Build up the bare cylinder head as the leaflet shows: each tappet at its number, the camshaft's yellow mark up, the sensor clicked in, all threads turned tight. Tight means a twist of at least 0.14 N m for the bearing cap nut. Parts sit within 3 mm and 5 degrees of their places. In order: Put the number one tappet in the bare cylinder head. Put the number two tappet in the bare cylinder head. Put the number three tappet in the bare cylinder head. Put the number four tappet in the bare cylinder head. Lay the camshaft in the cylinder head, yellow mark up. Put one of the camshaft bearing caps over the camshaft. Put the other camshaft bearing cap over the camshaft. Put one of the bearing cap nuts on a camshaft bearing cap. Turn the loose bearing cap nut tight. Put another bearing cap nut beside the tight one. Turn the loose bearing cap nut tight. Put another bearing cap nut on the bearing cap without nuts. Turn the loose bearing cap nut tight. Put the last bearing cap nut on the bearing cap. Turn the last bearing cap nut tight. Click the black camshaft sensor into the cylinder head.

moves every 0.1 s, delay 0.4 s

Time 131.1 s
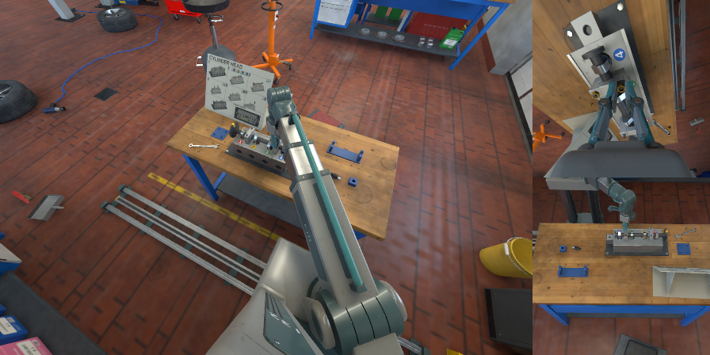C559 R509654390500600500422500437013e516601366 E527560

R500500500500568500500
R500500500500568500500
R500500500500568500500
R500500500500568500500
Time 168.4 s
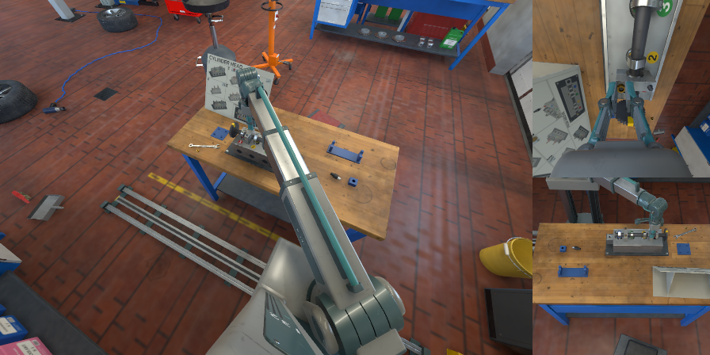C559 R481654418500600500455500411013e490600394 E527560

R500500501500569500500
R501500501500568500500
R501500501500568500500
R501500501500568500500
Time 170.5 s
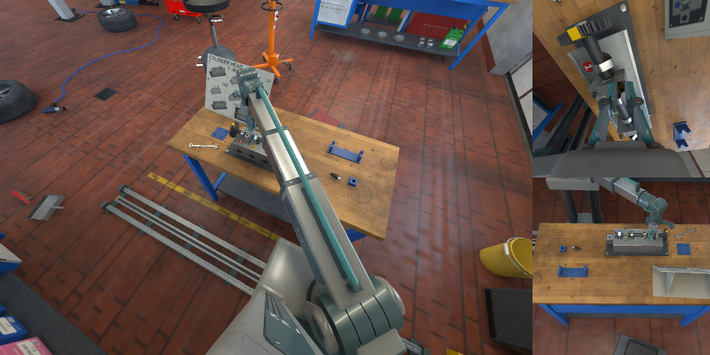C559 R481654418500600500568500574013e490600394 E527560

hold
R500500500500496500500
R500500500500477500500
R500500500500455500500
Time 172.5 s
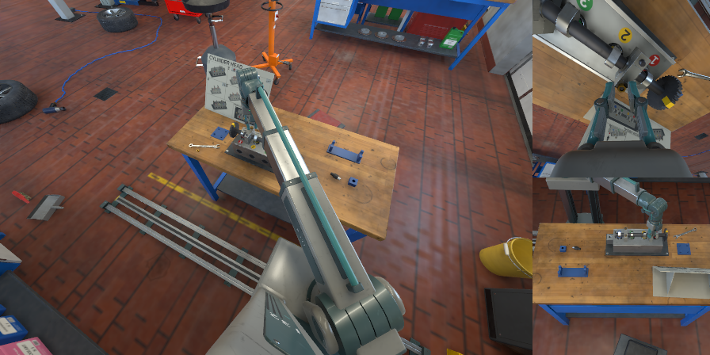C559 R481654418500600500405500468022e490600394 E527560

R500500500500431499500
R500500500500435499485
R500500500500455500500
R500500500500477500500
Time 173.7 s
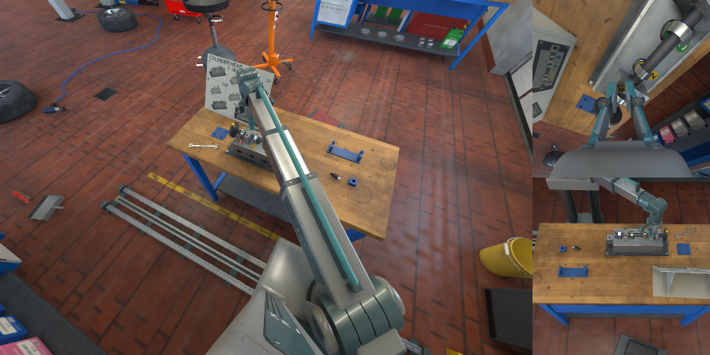C559 R481654418500600500513500401013e490600395 E527560

R500500501500568500500
R500500501500568500500
R500500501500569500500
R500500501500569500500
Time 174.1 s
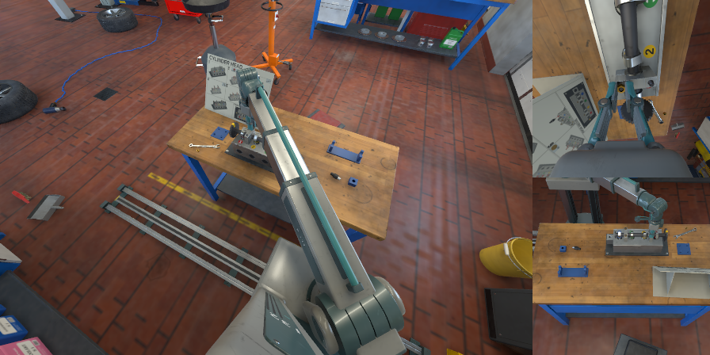C559 R481654418500600500438500422013e490600394 E527560

R500500501500569500500
R501500501500568500500
R501500501500568499500
R501500501500568499500
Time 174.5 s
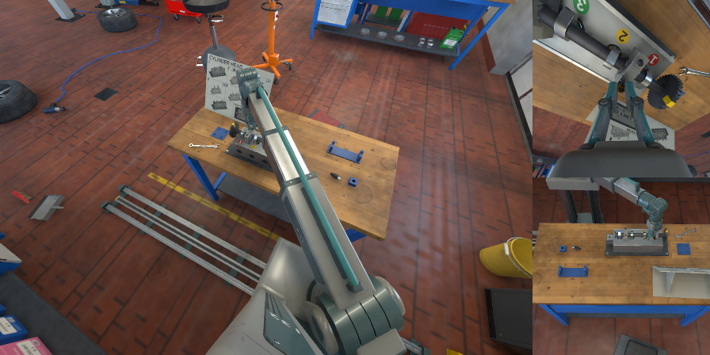C559 R481654418500600500400500493013e490600395 E527560

R501500501500568499500
R501500501500568500500
R501500500500569500500
R502500500500569500500
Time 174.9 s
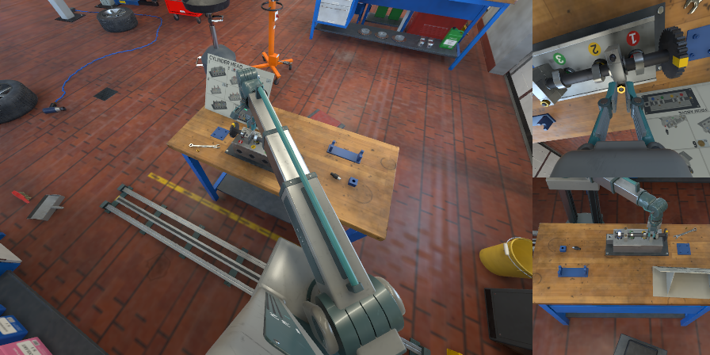C559 R481654418500600500428500569013e490600395 E527560

R502500500500569499500
R502500500500564499500
R501500500500545499500
R501500500500523499500
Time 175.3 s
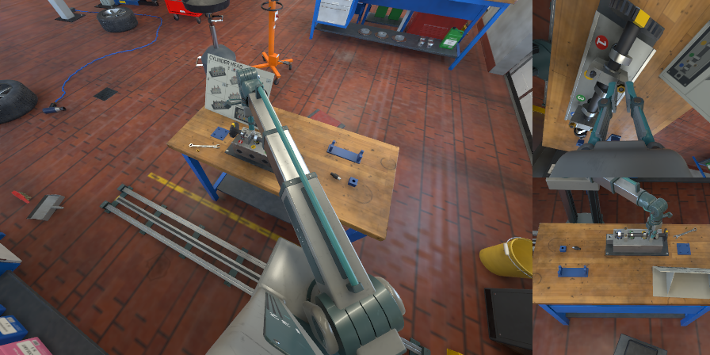C559 R481654418499600500502500600013e490600395 E527560

hold
hold
R501500499500500500500
hold
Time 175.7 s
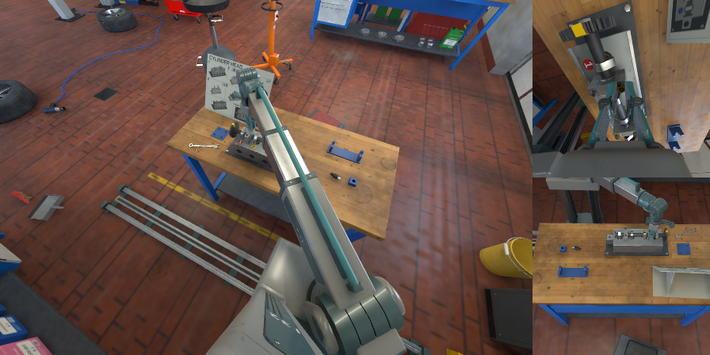C559 R481654418500600500565500576013e490600395 E527560

hold
R501500500500500500510
R501500500500500500509
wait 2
R500500499500496500500
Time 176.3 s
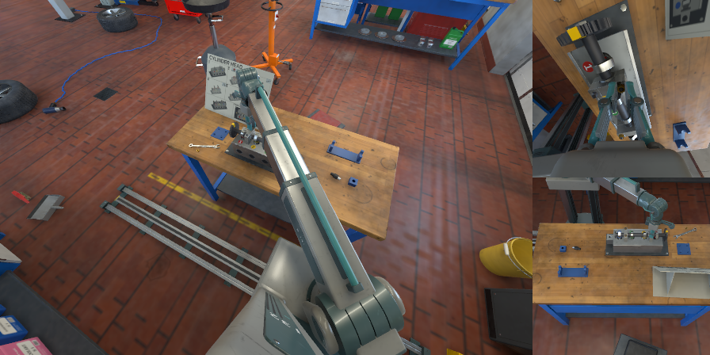C559 R481654418500600500567500574013e490600394 E527560

R500500499500476500500
R500500500500454500500
R500500500500438500500
R500500500500433500500
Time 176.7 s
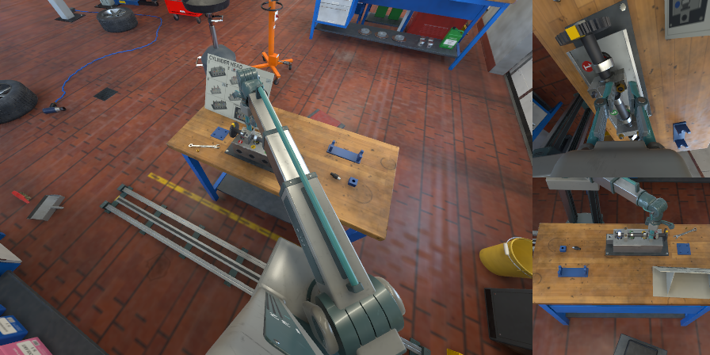C559 R481654418500600500567500574022e490600395 E527560

R500500500500432500500
R500500500500431500500
R500500500500431500500
R500500500500431500500
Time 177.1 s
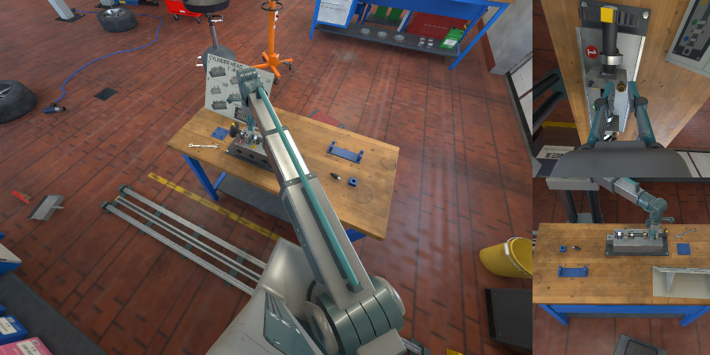C559 R481654418500600500520500598022e490600394 E527560

R500500500500431500500
R500500500500431500500
R500500500500431500500
R500500500500431500500
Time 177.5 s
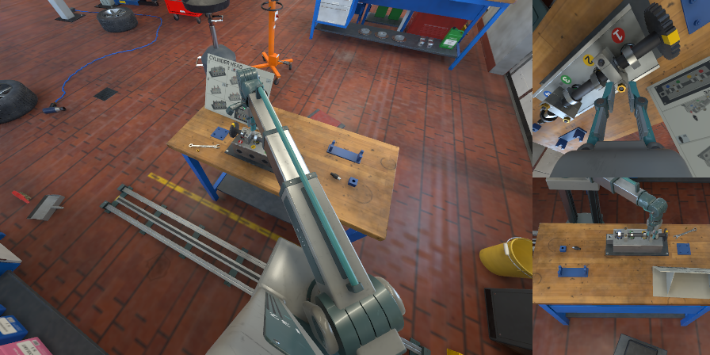C559 R481654418500600500440500580022e490600394 E527560

R500500500500431500500
R500500500500431500500
R500500500500431500500
R500500500500431500500
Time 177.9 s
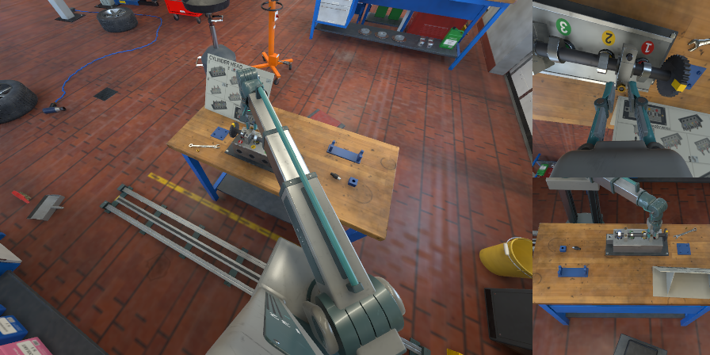C559 R481654418500600500400500509022e490600394 E527560

R500500500500431500500
R500500500500431500500
R500500500500431500500
R500500500500435500485
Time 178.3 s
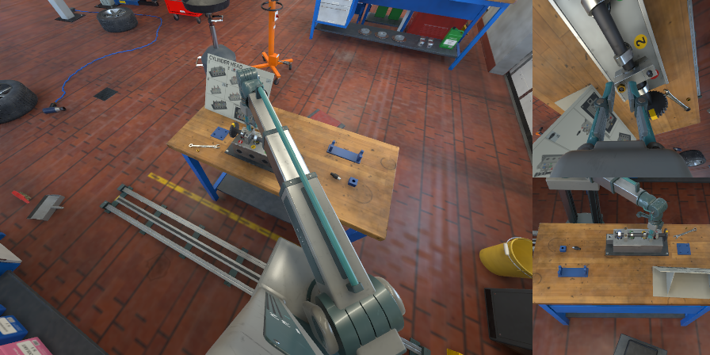C559 R481654418500600500426500432022e490600395 E527560

R500500500500455500500
R500500500500477500500
R500500500500495500500
R500500500500506500500
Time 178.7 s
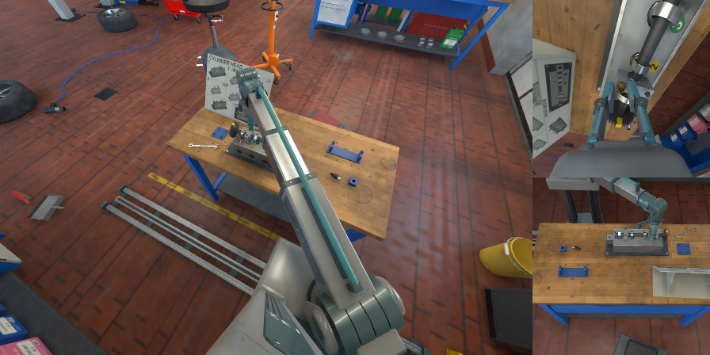C559 R481654418500600500501500400022e490600395 E527560

R500500500500526500500
R500500500500547500500
R500500500500562500500
R500500500500567500500
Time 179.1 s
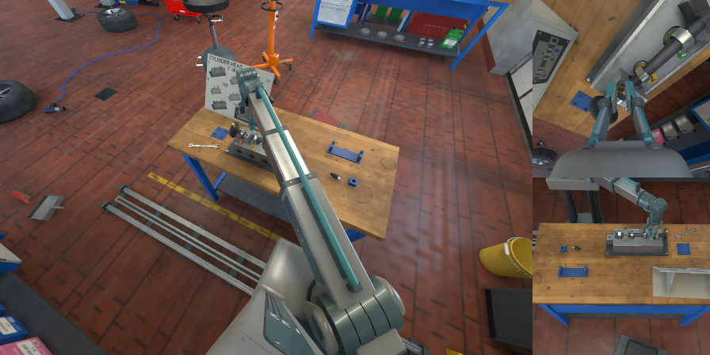C559 R481654418500600500529500404013e490600395 E527560

R500500500500568500500
R500500500500568500500
R500500500500568500500
R500500501500568500500
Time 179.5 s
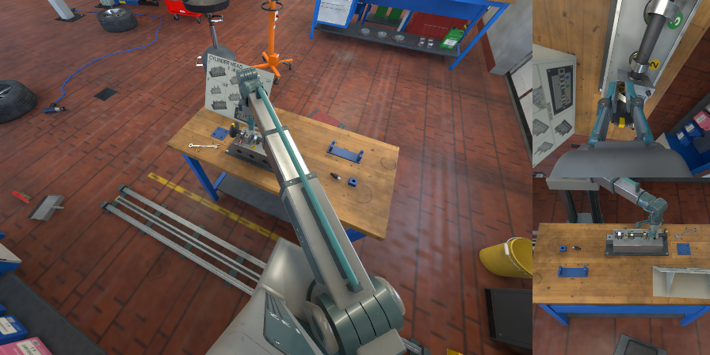C559 R481654418500600500474500403013e490600395 E527560

R500500501500568500500
R500500501500569500500
R501500501500569500500
R501500501500569500500
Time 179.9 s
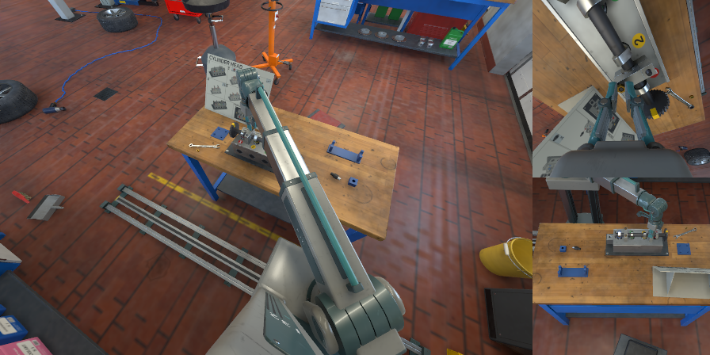C559 R481654418500600500412500453012e490600394 E527560

R501500501500568500500
R501500501500568500500
R501500501500568499500
R501500500500569499500
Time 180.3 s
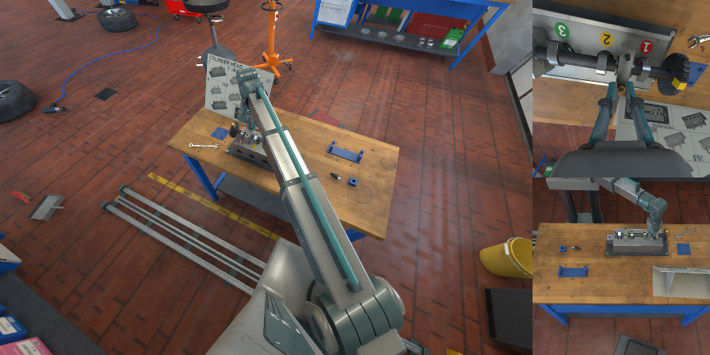C559 R481654418500600500406500534012e490600394 E527560

R501500500500569499500
R501500500500568500500
R501500500500568500500
R501500500500565500500
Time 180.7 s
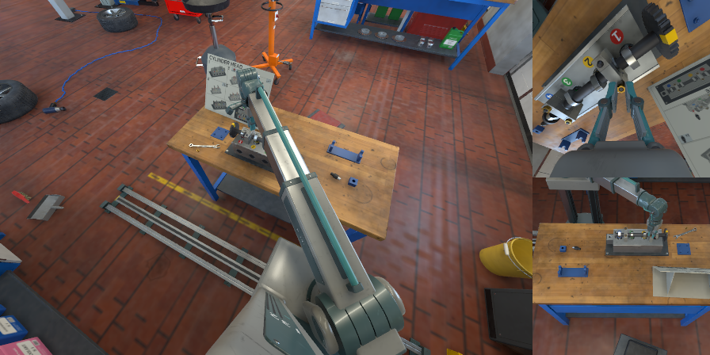C559 R481654418500600500461500592013e490600395 E527560

R501500500500546499500
hold
hold
R501500500500501500500
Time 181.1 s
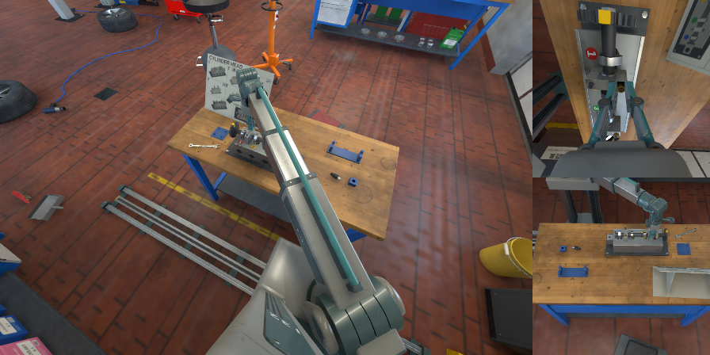C559 R481654418500600500542500591012e490600395 E527560

hold
hold
R501500500500500500510
R501500500500500500509
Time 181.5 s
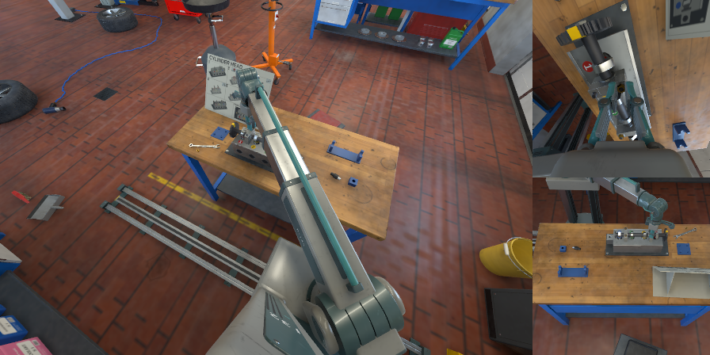C559 R481654418500600500567500574012e490600395 E527560

hold
hold
R500500500500496500500
R500500500500476500500
R500500500500454500500
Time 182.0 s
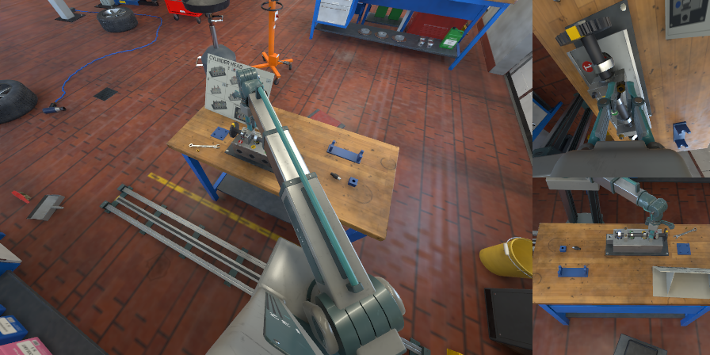C559 R481654418500600500568500574018e490600395 E527560

R500500500500438500500
R500500500500433500500
R500500500500432500500
R500500500500431500500
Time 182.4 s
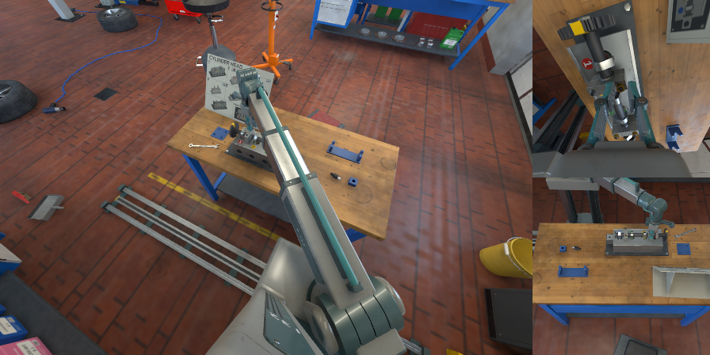C559 R481654418500600500555500583022e490600395 E527560

R500500500500431500500
R500500500500431500500
R500500500500431500500
R500500500500431500500
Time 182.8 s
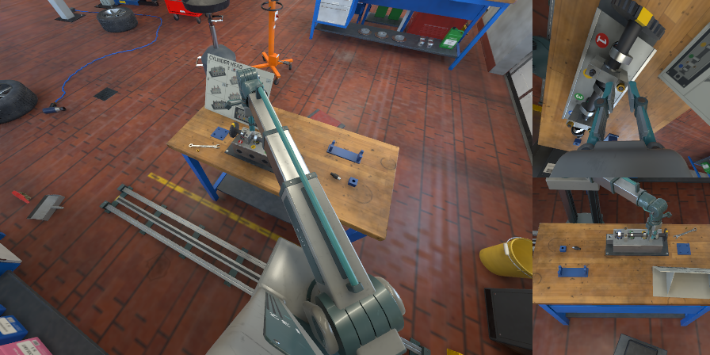C559 R481654418500600500478500598022e490600395 E527560

R500500500500431500500
R500500500500431500500
R500500500500431500500
R500500500500431500500
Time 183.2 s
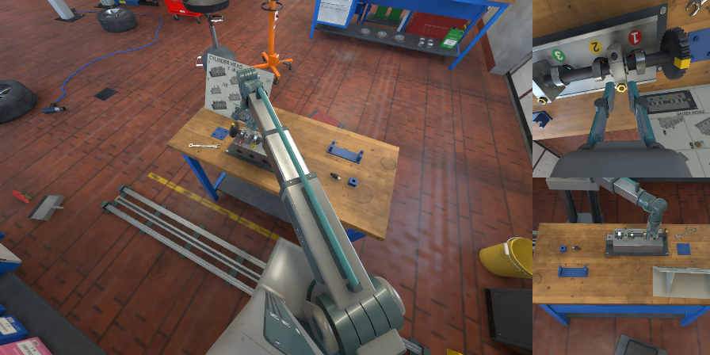C559 R481654418500600500413500549022e490600395 E527560

R500500500500431500500
R500500500500431500500
R500500500500431500500
R500500500500431500500
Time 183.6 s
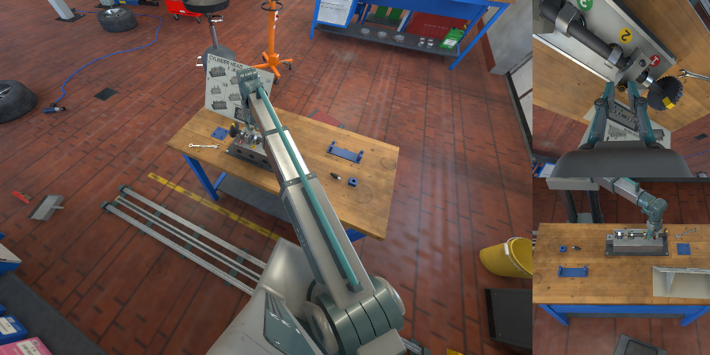C559 R481654418500600500405500468022e490600394 E527560

R500500500500431500500
R500500500500435500485
R500500500500455500500
R500500500500477500500
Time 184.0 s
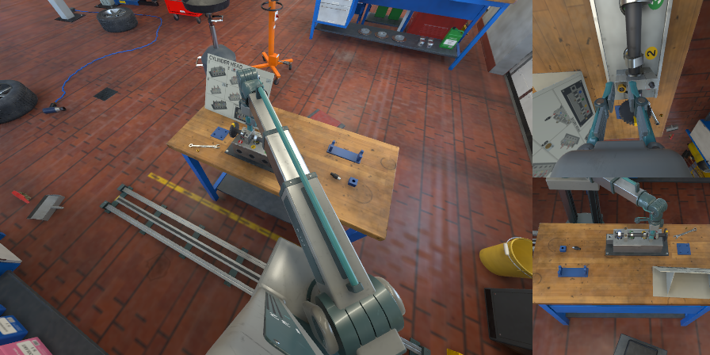C559 R481654418500600500460500408022e490600395 E527560

R500500500500495500500
R500500500500506500500
R500500500500526500500
R500500500500547500500
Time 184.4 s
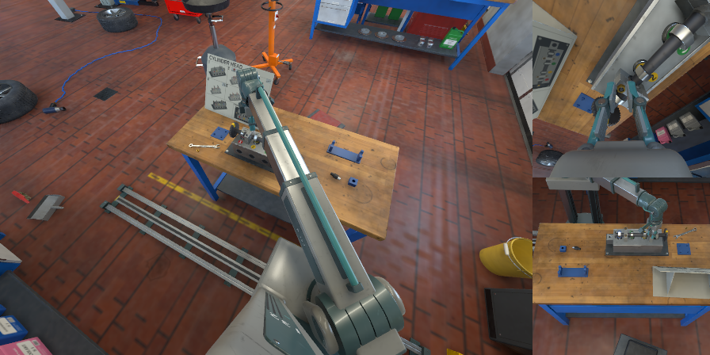C559 R481654418500600500528500404014e490600395 E527560

R500500500500562500500
R500500500500567500500
R500500500500568500500
R500500500500568500500
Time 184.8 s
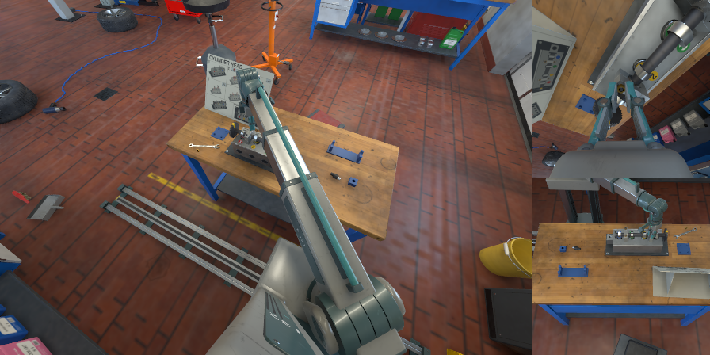C559 R481654418500600500513500401013e490600395 E527560

R500500501500568500500
R500500501500568500500
R500500501500568500500
R500500501500569500500
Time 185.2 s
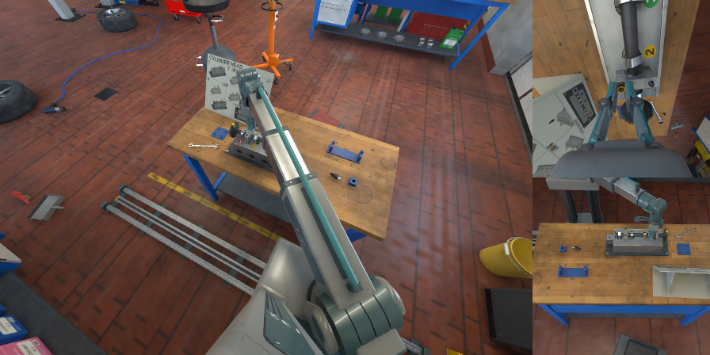C559 R481654418500600500438500422013e490600394 E527560

R500500501500569500500
R501500501500569499500
R501500501500568499500
R501500501500568499500
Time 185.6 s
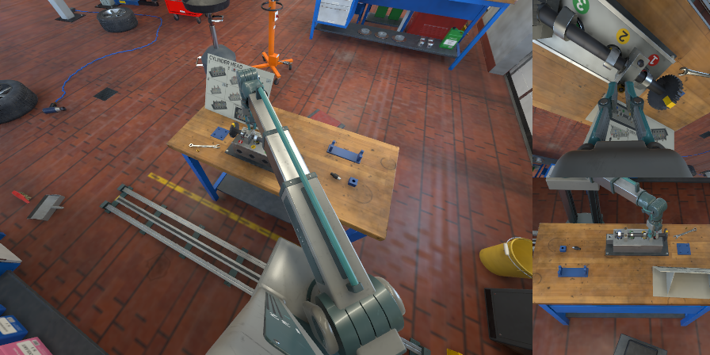C559 R481654417500600500400500493012e490601394 E527560

R501500501500568500500
R501500501500568500500
R502501501500569500500
R502501500500569500500
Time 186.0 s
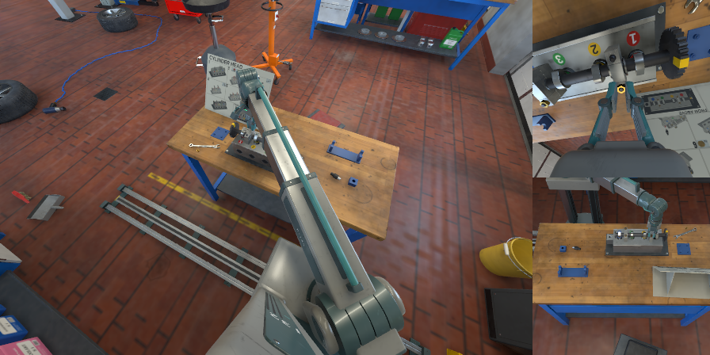C559 R481654418500600500427500569012e490601394 E527560

R502500500500569499500
R502500500500564499500
R502500500500545499500
R502500500500523500500
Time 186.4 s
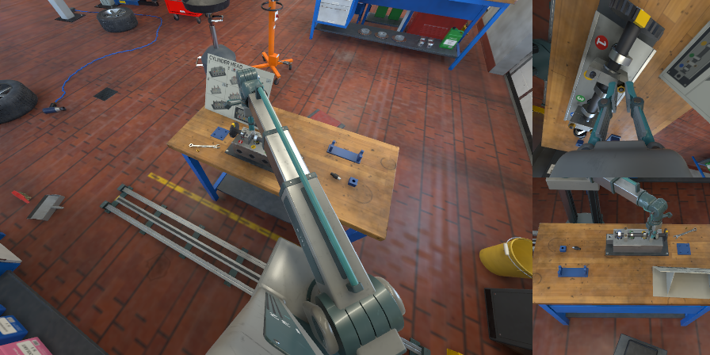C559 R481654418499600500502500600012e490601395 E527560

hold
hold
hold
R501500499500500499510
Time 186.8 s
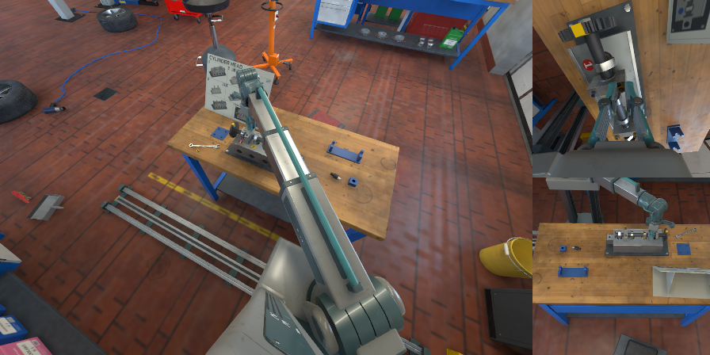C559 R481654418500600500564500576012e490601394 E527560

R501500499500500499509
hold
hold
R500500500500496500500
R500500500500476500500
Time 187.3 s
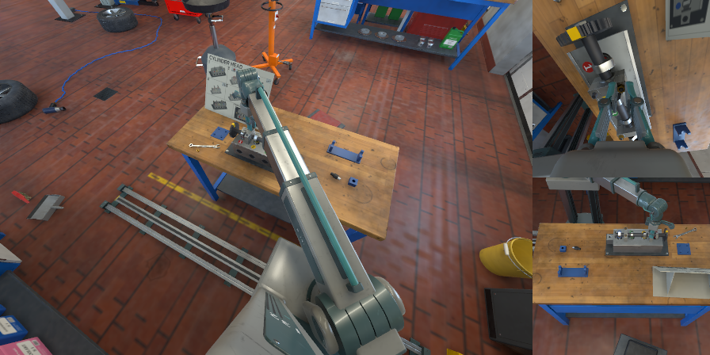C559 R481654418500600500567500574013e490601394 E527560

R500500500500454500500
R500500500500438500500
R500500500500433500500
R500500500500432500500
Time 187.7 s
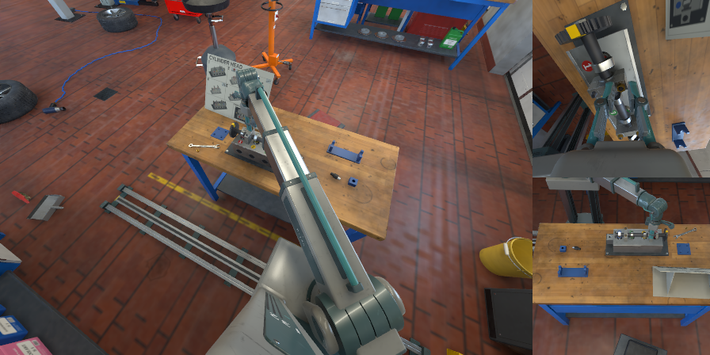C559 R481654418500600500565500576022e490601394 E527560

R500500500500431500500
R500500500500431500500
R500500500500431500500
R500500500500431500500
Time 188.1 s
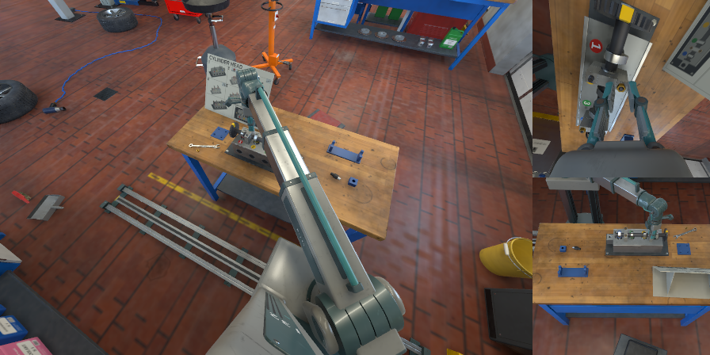C559 R481654418500600500499500600022e490601394 E527560

R500500500500431500500
R500500500500431499500
R500500500500431499500
R500500500500431500500
